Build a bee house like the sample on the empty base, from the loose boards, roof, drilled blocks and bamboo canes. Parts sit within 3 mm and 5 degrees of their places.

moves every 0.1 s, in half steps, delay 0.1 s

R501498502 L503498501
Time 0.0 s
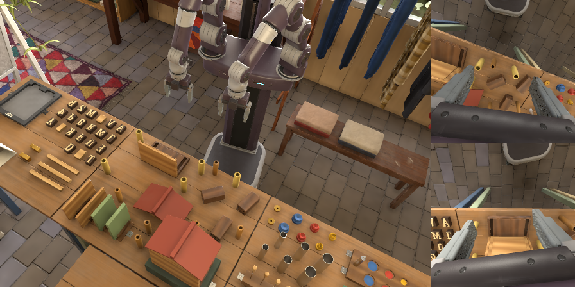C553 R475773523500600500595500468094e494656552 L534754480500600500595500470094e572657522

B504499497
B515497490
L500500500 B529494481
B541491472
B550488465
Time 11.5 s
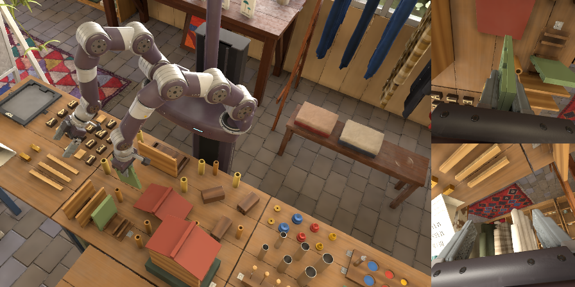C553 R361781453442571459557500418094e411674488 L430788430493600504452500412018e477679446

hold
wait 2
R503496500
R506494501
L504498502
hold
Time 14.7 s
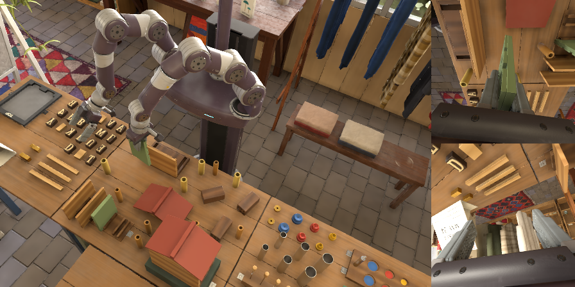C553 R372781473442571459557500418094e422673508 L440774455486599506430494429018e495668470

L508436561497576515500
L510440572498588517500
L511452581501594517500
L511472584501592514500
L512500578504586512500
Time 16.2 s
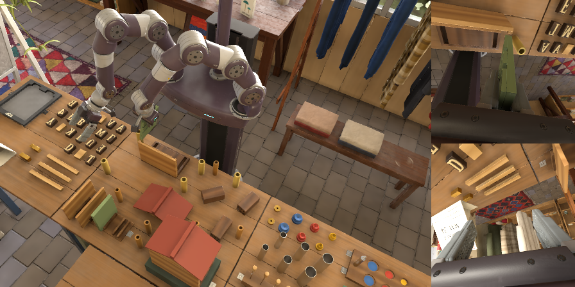C553 R372781473442571459557500418094e422673508 L444777486495595532415479548018e493671478

hold
L503498500
hold
L503500500
L504504502
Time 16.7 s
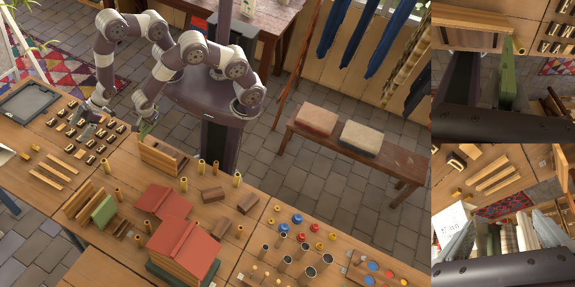C553 R372781473442571459557500418094e422673508 L445777486494595532415479548018e493671478

L504508502
L504510502497498500500
L504510502
L504510502
L503510500
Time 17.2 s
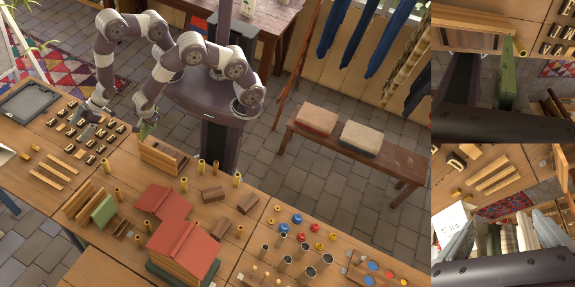C553 R372781474442571459557500418094e422673508 L445780486494595531414480547018e491672479

hold
L504500499
L507500499
hold
L504500499499500498500
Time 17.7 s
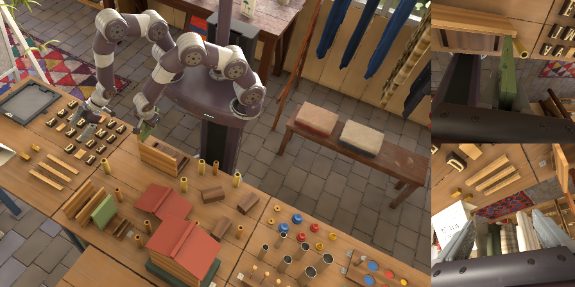C553 R372781474442571459557500418094e422673508 L445781486494595531414480547018e491672478

L501500502496500495500
L498502504497500493500
L497502505495500491500
L494502505495500491500
L494500505495500491500
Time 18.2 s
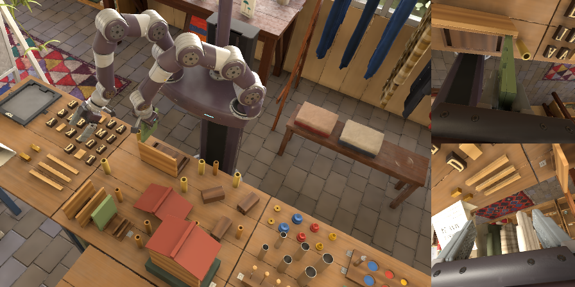C553 R372781474442571459557500418094e422673508 L444782487501596527413487548018e488674480

L495502504495500491500
L497502505495500494500
L495504504495500494500
L495504504495500494500
L497506503496500495500
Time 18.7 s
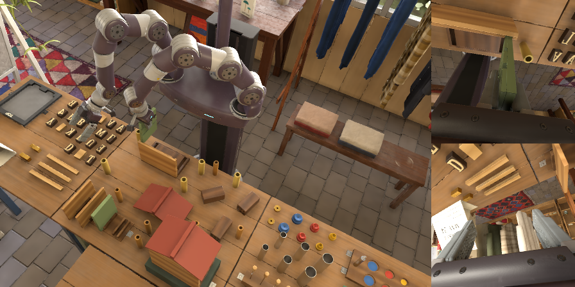C553 R372781474442571459557500418094e422673508 L442783488509597522412497548018e485677482

hold
hold
hold
L501514502500500500500
L500534503500500497500
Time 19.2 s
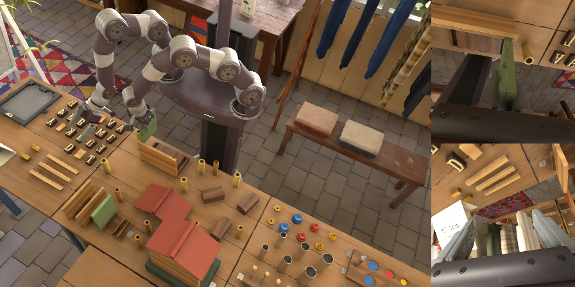C553 R372780473442571459557500418094e422673508 L442785488510597521412498548018e484679482

L501556502
L501568502498500501500
L503576500
L503574500
L503564500
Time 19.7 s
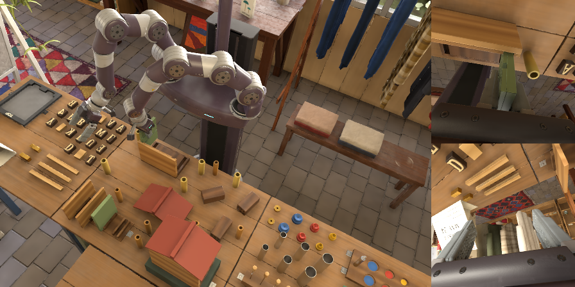C553 R372781474442571459557500418094e422673508 L442803488511597521412499548018e477692482

L503550500498500501500
L503526500
L503506500
hold
hold
L503502503
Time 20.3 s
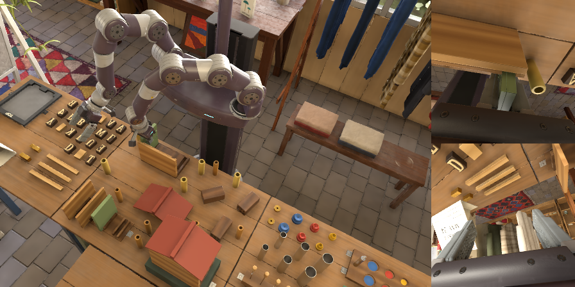C553 R372781474442571459557500418094e422673508 L442810488510597520412499548018e475697481

L504512505500504500500
L502514506
L501508504
L503506503498500501500
L501504504498498501500
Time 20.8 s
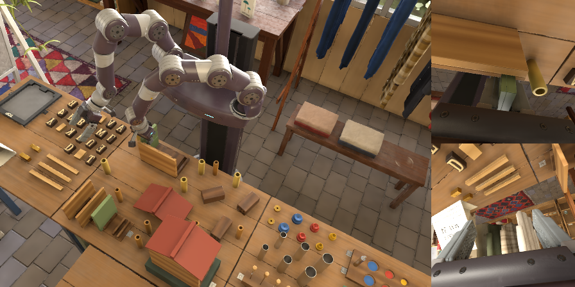C553 R372780473442571459557500418094e422673508 L442811488511597521413500549018e474699482

L501502504
L501500504498496501500
L501500504498494501500
L500500503498494501500
L500500503500494503500
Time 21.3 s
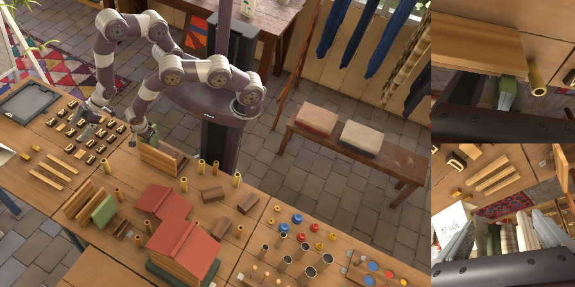C553 R372781474442571459557500418094e422673508 L441811488511597521412500547018e474699482

L500500503
L500500503498498501500
L501502502498500501500
L503504500500504500500
L503504500500506500500
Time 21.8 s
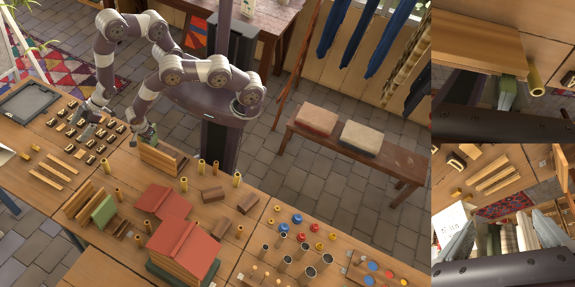C553 R372780473442571459557500418094e422673508 L441812489510597521411500545018e474699482

L504506499500508500500
hold
L503508500
hold
hold
L503504500
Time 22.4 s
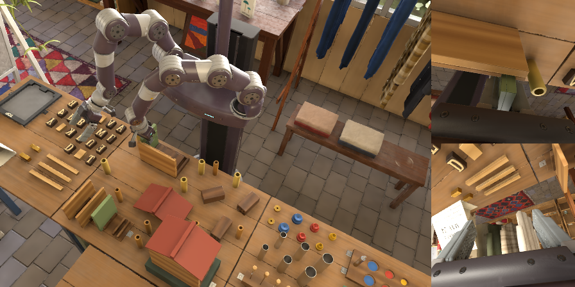C553 R372780474442571459557500418094e422673508 L441812488511597521412500548018e474699482

L503502500
L500500500502504499500
hold
hold
L501500502
L501498502500498503500
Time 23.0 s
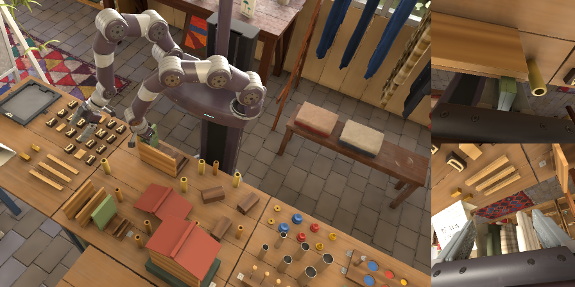C553 R372781473442571459557500418094e422673508 L441812488512597522413500549018e474699481

L500496500500496503500
L499494498500494503500
L499496498
L502500499501498502500
L503502500501502502500
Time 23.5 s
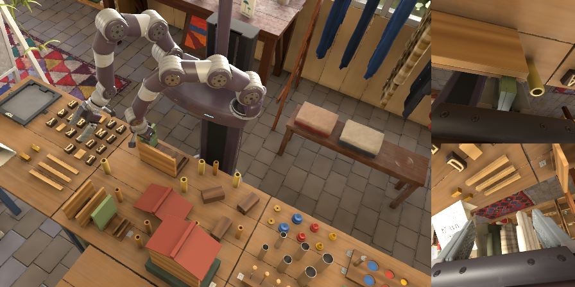C553 R372781474442571459557500418094e422673508 L441811488511597522411499546018e474699481

L503502500
L503502500501504502500
L504502499501506502500
hold
L504502499501504502500
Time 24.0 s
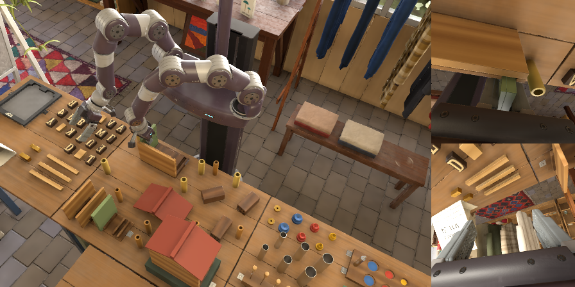C553 R372781474442571459557500418094e422673508 L441812488511597521413499549018e474699481

L506502501501506502500
hold
hold
L503502500501500502500
L501504502501496502500
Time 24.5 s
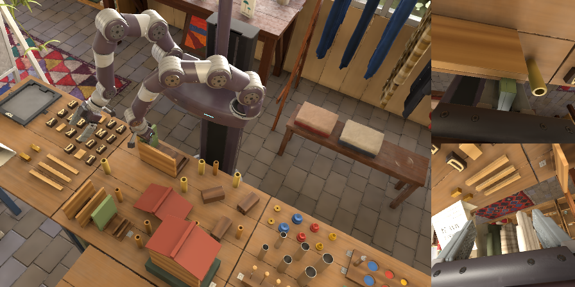C553 R372781474442571459557500418094e422673508 L441812488512597522414499550018e474699481

L501506502503494500500
L501508502
hold
hold
L501512502
L501518502
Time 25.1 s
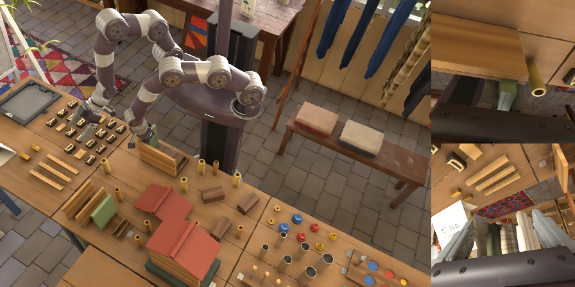C553 R372780474442571459557500418094e422673508 L441812488512597523413499549018e474700481

L501522502
L501528502500498500526
hold
hold
hold
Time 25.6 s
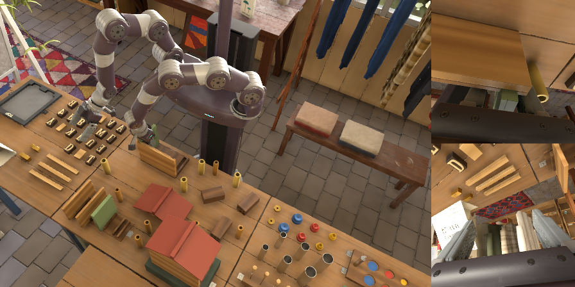C553 R371781473442571459557500418094e422674508 L441816488513597523412500548044e473703481

hold
hold
hold
hold
hold
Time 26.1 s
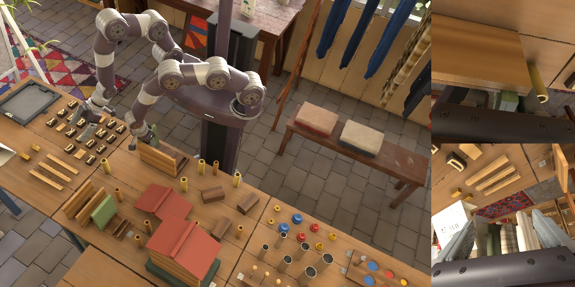C553 R372780474442571459557500418094e422673508 L441816488512597523412499548044e473703481

hold
R504472502 L503472500
R504440502498500501500 L503444500
R504404499495500507500 L503416500
R506382495493498511500 L507404499501500502500
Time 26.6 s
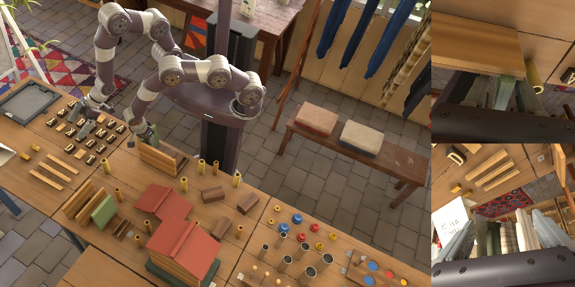C553 R372770474441569458557499418094e428666512 L441806488511597523412499548044e476695481

R507366489488498517500 L508392494498496504500
R510364484482498519500 L511394488497490505500
R517366476481496518500 L514414486495486507500
R524370470481494515500 L516440485497484505500
R534372459480492511500e569460544 L513458484497484503500e519480498
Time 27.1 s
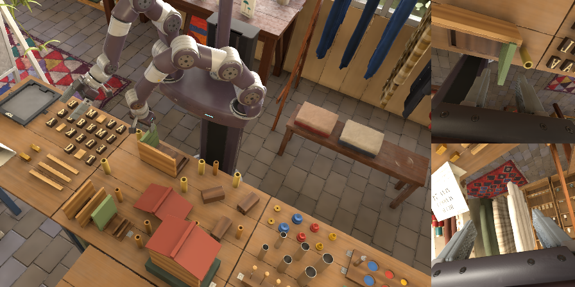C553 R375735469433553448560497420094e449651525 L443782485503598521408495539044e488675481

R544378449481490505500 L516464482496480501500
R553392439485486497500 L527454470493468503500
R566402429489482493500 L542442456491450505500
R573422425497478493500 L558438438490430503500
R573444428502478490500 L569444423490414503500
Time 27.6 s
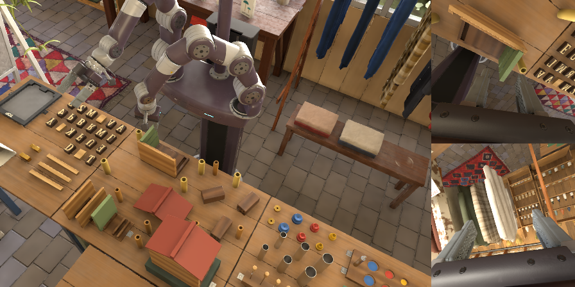C553 R389709453441548435569488429094e462646535 L451770475494599514400493503044e502663479

R556470445504482492500 L573454418491406505500
R540486457505486493500 L573464418492404506500
R540494457508486494500 L572474421494402505500
R551498448512484493500 L569482423495402507500
R568514432521478488500 L568488425498402510500
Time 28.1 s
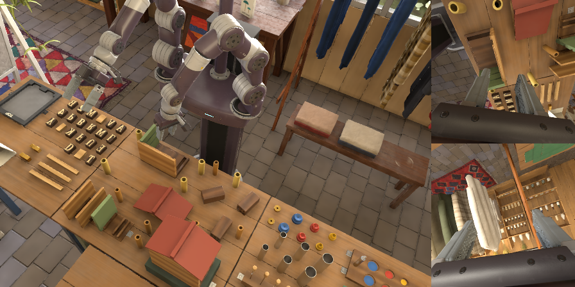C553 R400705440454556431578487438094e461645533 L470761454481598498434486426044e521653478

R583532418530476483500 L569492426499404511500
R586556412537478483500 L566494429499410514500
R580576417541484484500 L560496434499420514500
R567596430544490490500 L548498445494442512500
R553608444542496494500 L537500457490464510500
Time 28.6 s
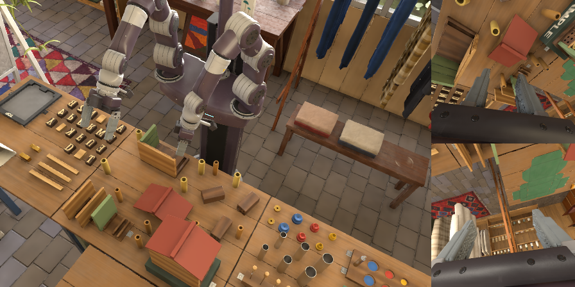C553 R419721420472582449585496447094e455650510 L485760437476595481502481402044e531651477

R540618454540500498500 L530500468489478509500
R528622465537502501500 L527500470489484509500
R520626474531502500500 L538500459484482513500
R512630480527502501500 L550502444480476516500
R504628486521500501500 L556504439480472516500
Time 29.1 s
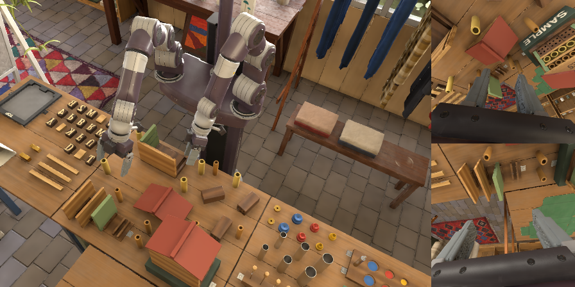C553 R425753410472594479584513447094e454668483 L493760426471589465524471407044e535651477

R495632491517500499500 L557504441481470515500
R485628491512500498500 L546502455485476510500
R478622492 L533500468489482506500
R477598493500500500500 L533504468492478509500
R481568495 L541506459493468513500
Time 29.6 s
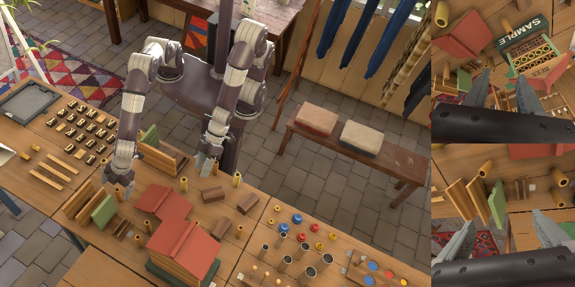C553 R422785407473596489584518448094e450689468 L504762415471581449546465418044e536654473

R490536498 L557512443496450524500
L571518429500434531500
L582524420499426537500
R500498503 L585530418496426537500
L576532428496438529500
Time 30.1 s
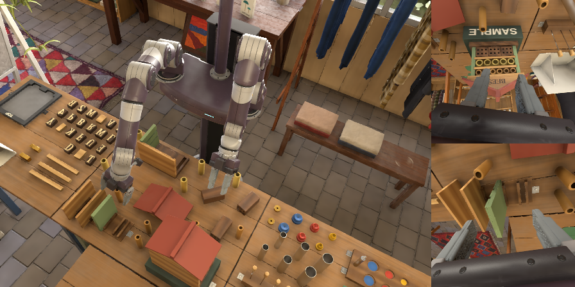C553 R421790406473595488584517448094e449693467 L522767396482574435589484458044e539661459

L561528442495454522500
L542520463497470515500
L530516476498480510500
L528524477498482507500
L534536469499480506500
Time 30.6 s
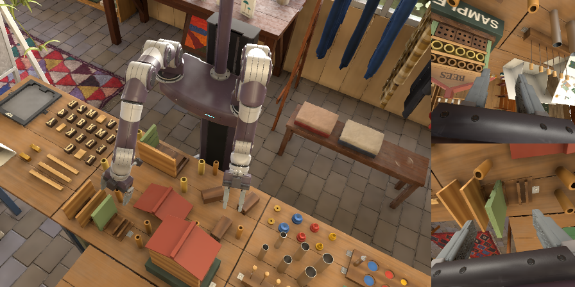C553 R421790407473595488584517448094e449693467 L533774385491570429599497484044e541668448

L534544469502482506500
L528544475503488503500
L517528486501494502500
hold
hold
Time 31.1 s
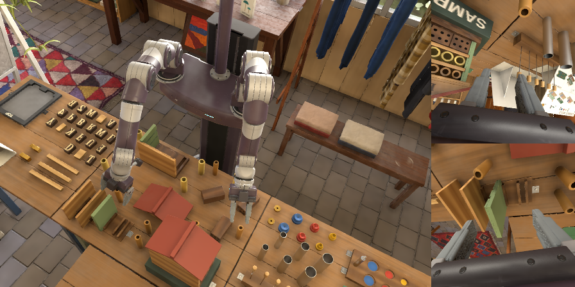C553 R421790406473595488584518448094e449693467 L539783379495571430600501493044e543675440

hold
hold
hold
L497498503
R498498504
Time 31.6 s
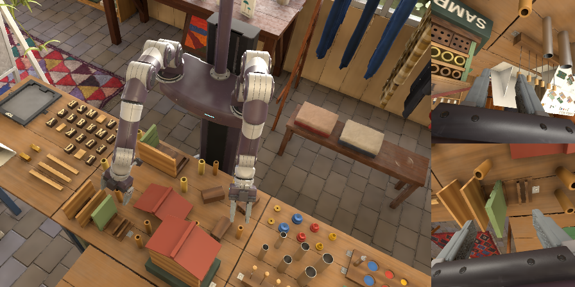C553 R421790406473595488584517448094e449693467 L539783379495571430600500493044e543675441

R497498505
Re497496493 Le494496477
Le494496477
hold
R491504502498500494460
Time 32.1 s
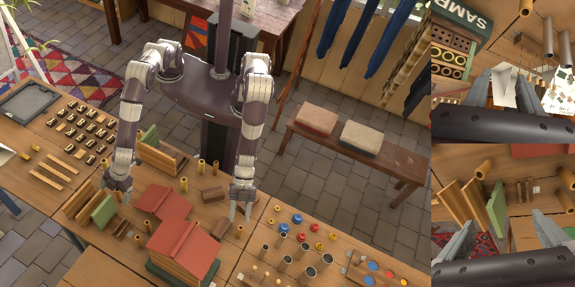C553 R420790407473595488584518448094e449692466 L539783379495571430600500493044e543675438

R475512505493498488460
R457526504489496483470
R447544502488494479500
R453562497491496482500
R471576490
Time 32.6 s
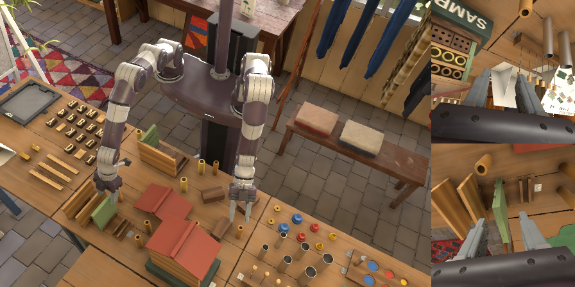C553 R410799406487597480587501450052e438699467 L539783379495571430600500493044e543675438

R487578487
R494568487
R495548491
R497524497
R498506501
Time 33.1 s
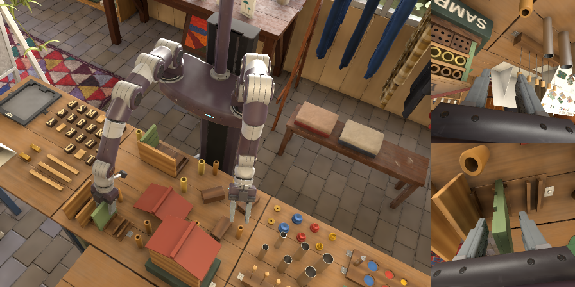C553 R408814403488597480587500450052e435714464 L539783379495571430600500493044e543675439

hold
hold
R500498500
R500498500498500501460
R501498502498500501460
R500498503500500500465
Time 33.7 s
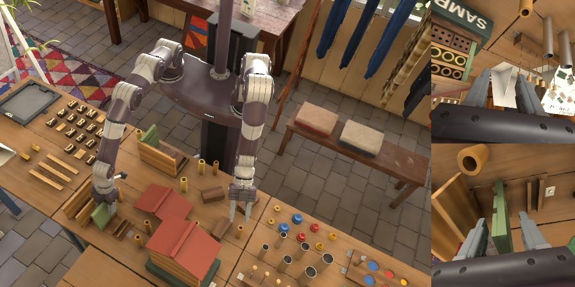C553 R408815403488597479587500450029e435714464 L539783379495571430600500493044e543675439

L500498503
hold
hold
hold
hold
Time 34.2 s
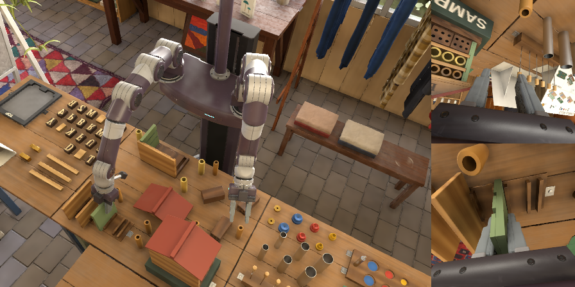C553 R408815403488597479587500450018e435714464 L539783379495571430600500493044e543675438

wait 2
R500476503
R500452503
R503428503
R505418503
R511428504499500498500
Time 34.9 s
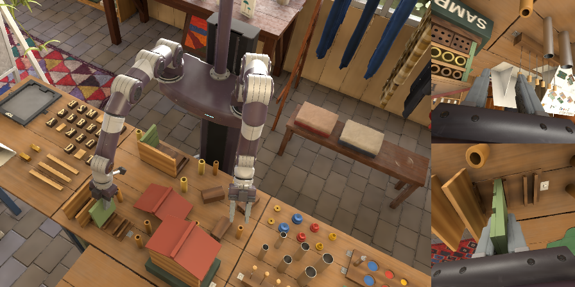C553 R409802403488597479587500450018e436703466 L539783379495571430600500493044e543675438

R515450506
R523458507499502498500
R538458508497502497500
R564450512498504494500
R589446521498504491500
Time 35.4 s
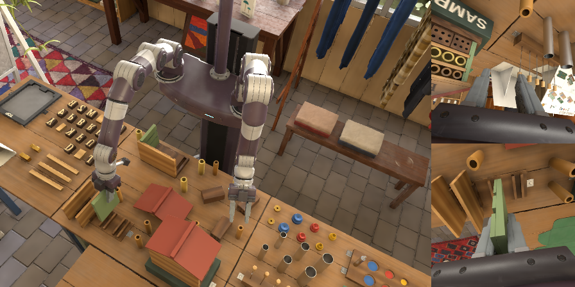C553 R417790405490597477586497449018e441691469 L539783379495571430600500493044e543675438

R607446524497504490500
R615452525498506488500
R617458524498506488500
R618464525498502488500
R614468523497498490500
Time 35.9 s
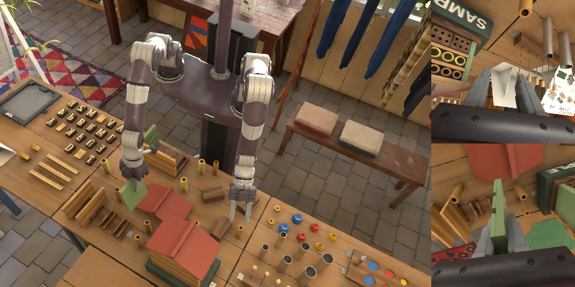C553 R447778410497597475583489445018e456676475 L539783379495571430600500493044e543675438

R606472522495496491500
R585480519497496493500
R563484514498496494500
R535490508500496497500
R512496506
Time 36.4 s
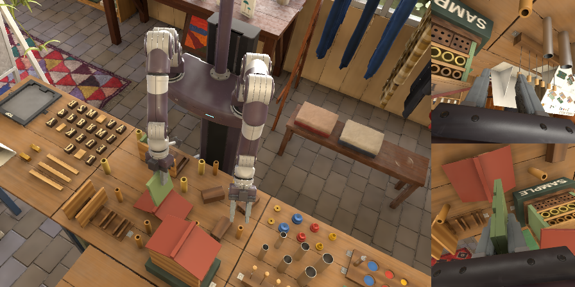C553 R467774413502596472584483448018e465670480 L539783379495571430600500493044e543675438

hold
hold
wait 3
R498496504
hold
hold
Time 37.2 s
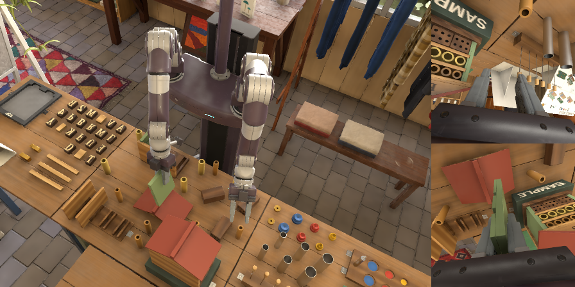C553 R467773414502596473584483449018e465670480 L539783379495571430600500493044e543675438

hold
R500498503 B497498500
B490493500
B479486500
B468479501
B459472501
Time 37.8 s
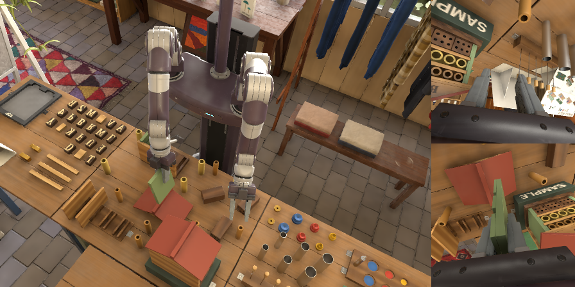C553 R466774419502596473584484449018e465670490 L538783385495571430600500493044e542674448

B452468501
B448465501
B446464502
B447464502
B450467501
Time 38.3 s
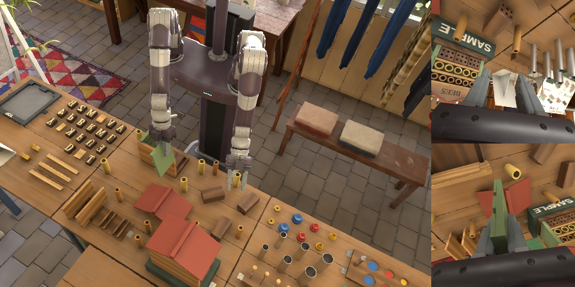C553 R465774452503596473585483449018e462670521 L537783418495571430600500494044e540675480

B456470501
B464476501
B474483501
B485490500
hold
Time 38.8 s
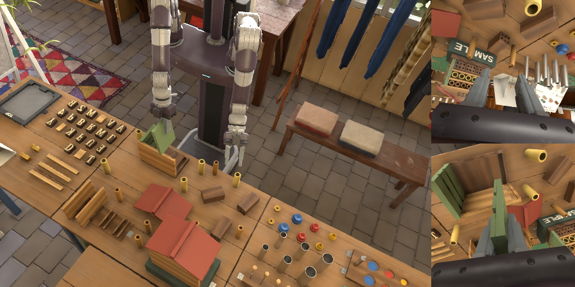C553 R463773476503596472585483450018e461670541 L535782442496571430600500494044e539675500

hold
hold
hold
hold
hold
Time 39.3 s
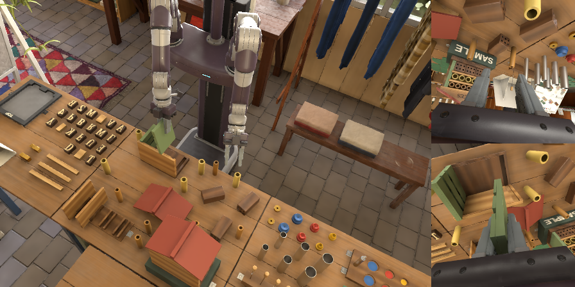C553 R463774475503596473585483449018e461670541 L535783441496571430600500494044e539675501

hold
hold
R524498504497498500500
R549498507496496498500
R556500509495496497500
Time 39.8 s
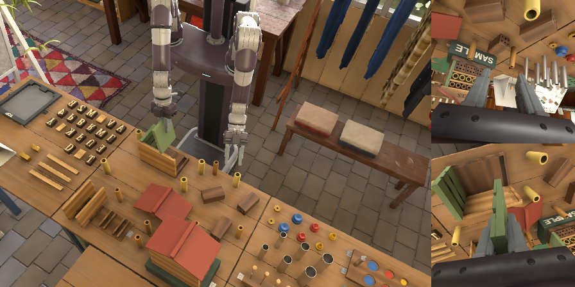C553 R466774475503596472585483450018e463670542 L535783441496571430600500494044e539675500

R547508508495496497500
R536516507
R524520504
R512512503499500498500
hold
